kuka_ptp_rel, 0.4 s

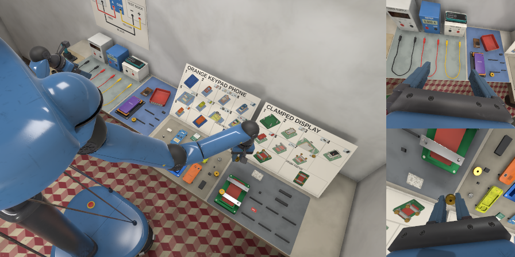R joints 34 35 65 0 -100 -69, 545 -527 897, 0 0 -100, -58 82 -1, 25. L joints 29 -5 138 22 -98 154, 452 329 1028, 64 -7 -77, -11 -99 0, 94. Torso joints 713. Base. Camera -91 -599 1879, 54 27 -80, 54 -84 8

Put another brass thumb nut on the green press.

R: PTP_REL {A1 5.82, A2 -0.41, A3 1.70, A4 -0.09, A5 -1.50, A6 -43.36}
R: GRIP(11.6)
L: PTP_REL {A1 0.13, A2 0.03, A3 -0.10, A4 0.10, A5 0.01, A6 -0.09}
